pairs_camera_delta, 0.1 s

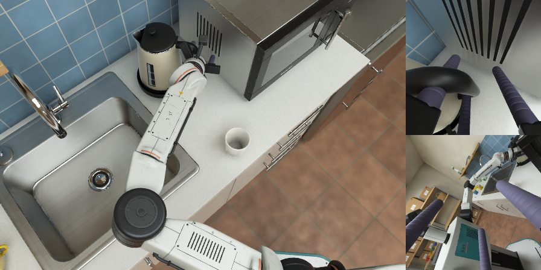R 568 -54 720, -99 11 -1, -10 -83 54, 116. L -12 -264 1107, 12 -50 86, 99 13 -6, 74. Camera 1933, 3 -41 -91

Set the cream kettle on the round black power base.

R: position x=+0 y=+0 z=+0 rotation rx=+0.1 ry=+0.0 rz=+0.0 | L: position x=-2 y=+7 z=-10 rotation rx=+0.0 ry=-0.1 rz=+0.0
